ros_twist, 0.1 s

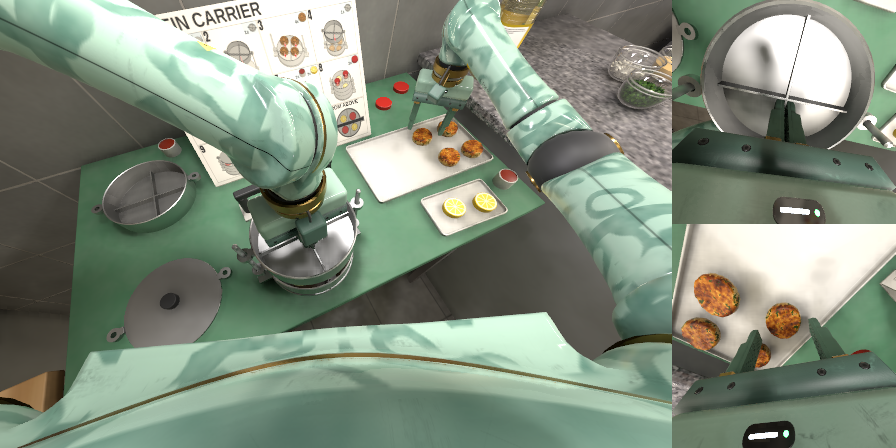R 625 -274 41, 0 0 -100, 36 93 0, 66. L 310 28 100, 0 0 -100, 40 -92 0, 3. Base. Camera 158 -5 436, 46 -4 -89, -8 -100 0

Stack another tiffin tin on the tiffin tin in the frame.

right_twist: {linear: {x: 0.000, y: 0.000, z: 0.000}, angular: {x: 0.00, y: 0.00, z: 0.00}}
right_gripper: {position: 0.066}
left_twist: {linear: {x: -0.002, y: 0.004, z: -0.081}, angular: {x: 0.00, y: 0.00, z: 0.00}}
left_gripper: {position: 0.000}
cmd_vel: {linear: {x: 0.000, y: 0.000}, angular: {z: 0.00}}
